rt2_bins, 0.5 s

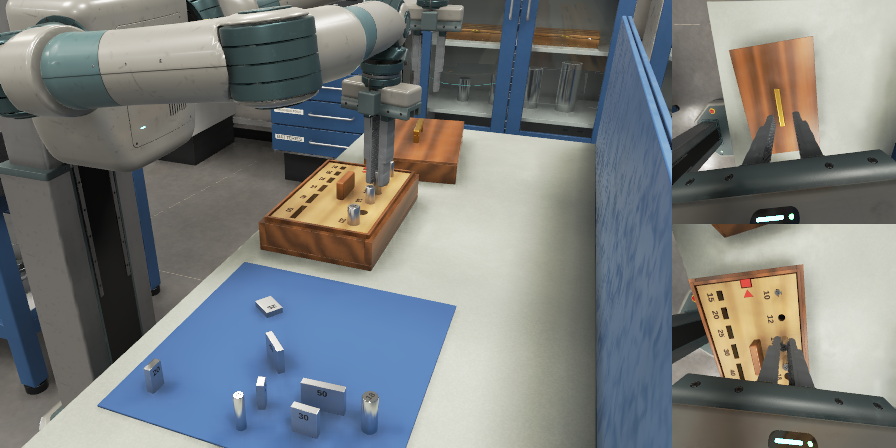R 527 46 85, 0 0 -100, 96 -28 0, 13. L 531 403 164, 0 0 -100, 99 11 0, 32. Base. Camera 788 -891 484, -30 84 -45, 94 34 0

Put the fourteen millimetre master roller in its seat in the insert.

0 128 129 121 128 128 128 255 128 128 128 128 128 128 192 128 128 128
